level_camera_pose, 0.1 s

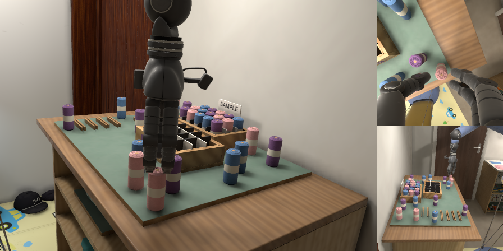R -37 219 547, 0 100 0, 7 0 -100, 44, tips 0 -34 176, 15 33 178, -15 32 178. Base. Camera 339, 2 28 96, 100 -8 0
R491555387500600500507500400044t500500500i500500500m500500500 B500500500

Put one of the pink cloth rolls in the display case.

R491556387500600500507500400042t500502500i500497500m500498500
